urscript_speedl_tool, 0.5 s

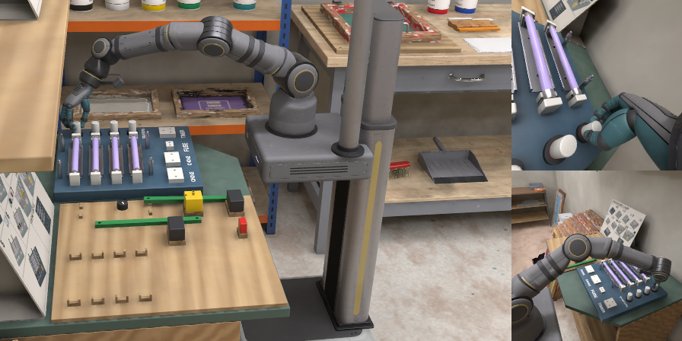R -441 908 1964, 1 100 0, -78 1 -63, 13, tips 13 27 104, 17 51 104, 4 53 104. Base. Camera 969, 2 46 89, 100 -5 0

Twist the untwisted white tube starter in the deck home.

speedl(in_tool([-0.001, 0.003, 0.001, -0.01, 0.00, 1.50]), a=5)
rq_move(255)
set_thumb([-0.001, -0.006, 0.003])
set_index([0.000, 0.002, 0.001])
set_middle([-0.001, 0.000, 0.000])
set_base([0.000, 0.000, 0.000])
